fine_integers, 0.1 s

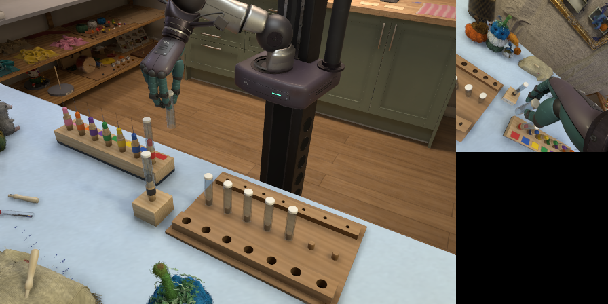R 561 51 259, 1 0 -100, 99 16 1, 12, tips 15 31 124, 23 58 126, 7 58 125, -10 43 56, -22 42 51. Base. Camera 1062 639 666, -63 -52 -58, -64 77 1
56141,5138,25901,20245,23900,160,1244,1523,3089,12403,2348,5843,12558,655,5824,12504,-1012,4342,5572,-2209,4212,5101,0,0,0

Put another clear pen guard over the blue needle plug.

56922,-1704,26981,20246,23885,130,47,1689,4850,11829,2166,4871,12223,572,5012,12120,-1023,4368,5546,-2156,4174,5104,12,16,0
